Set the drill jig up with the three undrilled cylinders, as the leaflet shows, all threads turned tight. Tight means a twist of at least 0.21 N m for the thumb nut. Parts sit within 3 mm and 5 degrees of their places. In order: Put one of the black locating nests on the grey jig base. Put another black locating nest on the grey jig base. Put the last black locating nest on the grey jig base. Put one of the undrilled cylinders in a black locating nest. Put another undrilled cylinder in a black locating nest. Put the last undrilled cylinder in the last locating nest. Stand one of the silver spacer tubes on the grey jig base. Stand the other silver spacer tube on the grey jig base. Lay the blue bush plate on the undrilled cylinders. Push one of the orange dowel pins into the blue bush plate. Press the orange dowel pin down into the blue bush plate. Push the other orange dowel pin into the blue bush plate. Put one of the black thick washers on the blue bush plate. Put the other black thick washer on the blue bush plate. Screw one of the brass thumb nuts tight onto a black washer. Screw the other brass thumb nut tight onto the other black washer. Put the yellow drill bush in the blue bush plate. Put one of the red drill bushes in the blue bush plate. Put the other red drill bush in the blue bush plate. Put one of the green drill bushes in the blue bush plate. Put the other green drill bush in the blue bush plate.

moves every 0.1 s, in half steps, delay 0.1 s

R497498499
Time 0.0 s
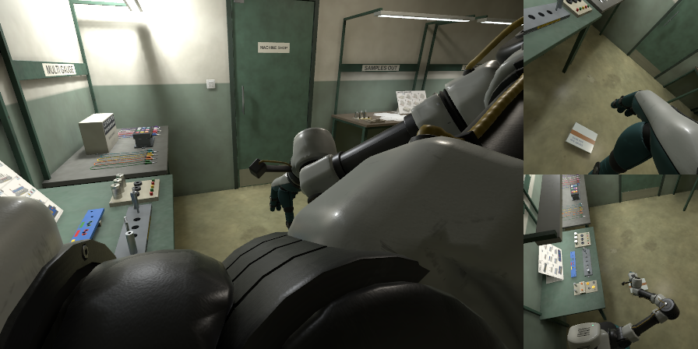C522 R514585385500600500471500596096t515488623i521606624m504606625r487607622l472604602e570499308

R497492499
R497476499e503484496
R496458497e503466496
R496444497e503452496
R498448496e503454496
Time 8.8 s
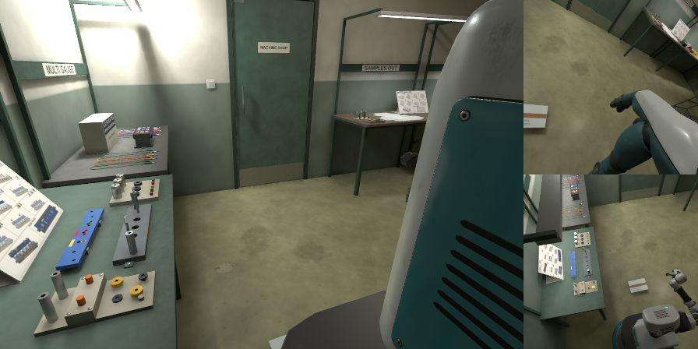C522 R611593409500600500518500598096t515488623i523606624m506606625r490540567l479538560e645571319

hold
B501498501
B501495502
B502491503
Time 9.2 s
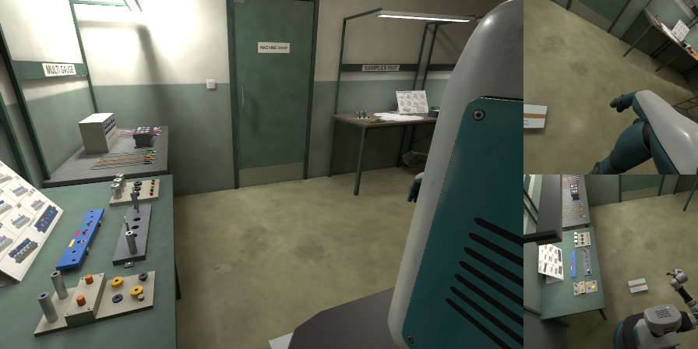C522 R612593410500600500518500598096t515488623i523606624m506606625r490540567l479538560e647571320

B503486505
B504482506
B505478507
B505476508
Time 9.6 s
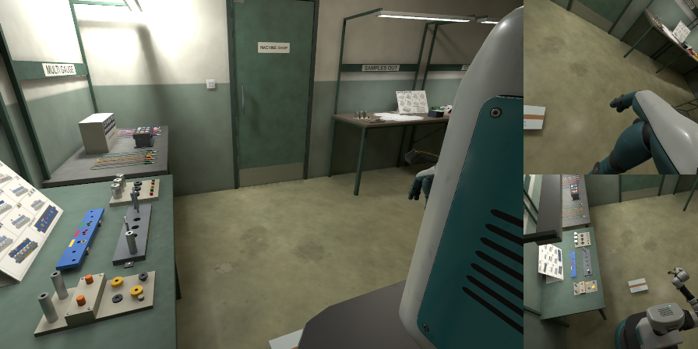C522 R616593414500600500517500599096t515488623i523606624m506606625r490540567l479538560e652570324

B506473510
B507469511
B508466512
B508463513
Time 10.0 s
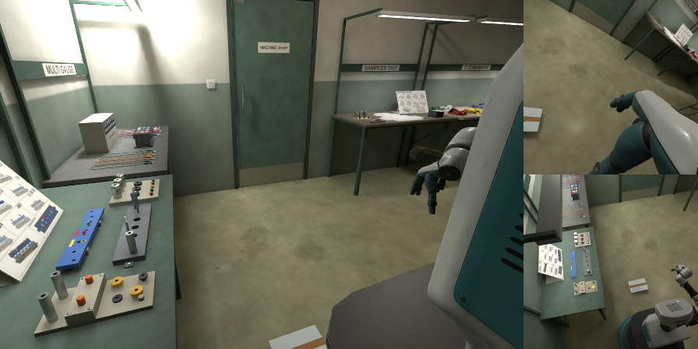C522 R622593423500600500514500599096t515488623i523606624m506606625r490540567l479538560e660570333

B508460514
B509456515
B510453516
B511451516
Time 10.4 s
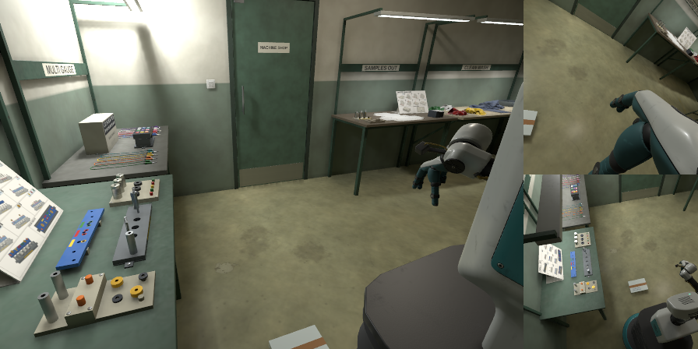C522 R631593435500600500510500600096t515488623i523606624m506606625r490540567l479538560e672570346

B512449517
B513446518
B513445519
B513444520
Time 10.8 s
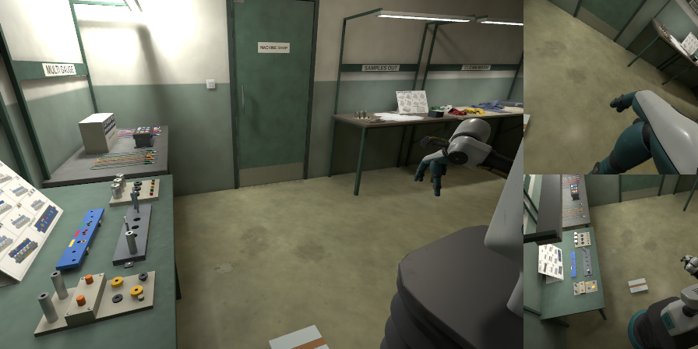C522 R641593451500600500505500600096t515488623i523606624m506606625r490540567l479538560e687570364

B513442521
B513441520
B514439521
B514439521
